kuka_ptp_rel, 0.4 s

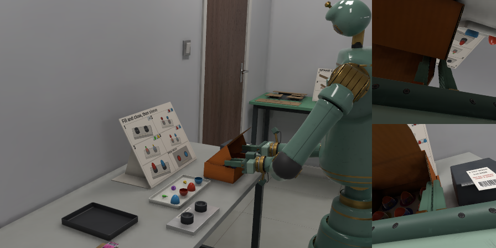R joints -1 5 -33 98 -75 -42 99, 488 -102 100, 100 -3 -7, -4 -100 -2, 1. L joints 36 26 -86 96 -30 -90 132, 493 91 89, 100 0 -10, 0 100 -3, 19. Torso joints 336. Base. Camera -40 1618 650, 42 -87 -24, -90 -44 2

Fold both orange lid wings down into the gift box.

R: PTP_REL {A1 0.00, A2 0.09, A3 -0.08, A4 0.05, A5 0.06, A6 -0.10, A7 0.07}
R: GRIP(0.0)
L: PTP_REL {A1 -1.12, A2 0.44, A3 0.08, A4 1.46, A5 -0.47, A6 -1.00, A7 -0.23}
L: GRIP(26.1)
